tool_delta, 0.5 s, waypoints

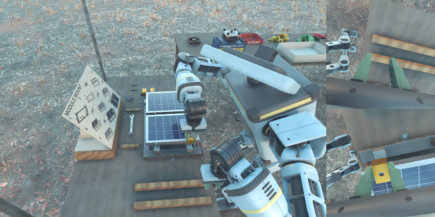R 133 691 521, 1 100 0, -100 1 -7, 29. L 181 655 275, -1 100 0, -100 -1 -9, 34. Base. Camera 1643, 0 69 73, 100 0 0

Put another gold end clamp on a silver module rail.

R499500507500500500471 L500500500500500500500 B500500500
